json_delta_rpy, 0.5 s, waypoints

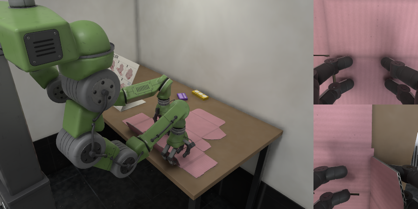R 444 -199 802, 1 1 -100, -100 5 -1, 44, tips 18 -30 130, 18 30 131, -18 30 131, -18 -30 131. L 587 9 796, 1 -2 -100, -11 -99 2, 39, tips 18 29 146, 18 -26 144, -18 -25 144, -18 37 145. Base. Camera -217 -720 1541, 63 61 -49, 70 -72 0

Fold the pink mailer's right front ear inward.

{"right": {"position": {"x": 14.8, "y": 9.1, "z": 5.0}, "rotation": {"roll": 1.5, "pitch": -1.1, "yaw": 21.0}, "index": {"index_x": 0.0, "index_y": -0.3, "index_z": 0.1}, "middle": {"middle_x": 0.0, "middle_y": -0.9, "middle_z": 0.5}, "ring": {"ring_x": 0.0, "ring_y": 0.2, "ring_z": -0.3}}, "left": {"position": {"x": -4.2, "y": 4.4, "z": -18.0}, "rotation": {"roll": 1.4, "pitch": 0.4, "yaw": -0.2}, "grip": 0.38, "thumb": {"thumb_x": 0.1, "thumb_y": 3.0, "thumb_z": 0.5}, "index": {"index_x": 0.0, "index_y": -5.2, "index_z": 1.5}, "middle": {"middle_x": 0.0, "middle_y": -6.3, "middle_z": 2.6}, "ring": {"ring_x": 0.0, "ring_y": -4.6, "ring_z": 1.3}}, "base": {"forward": -0.1, "left": 0.0, "turn_left": 0.0}}
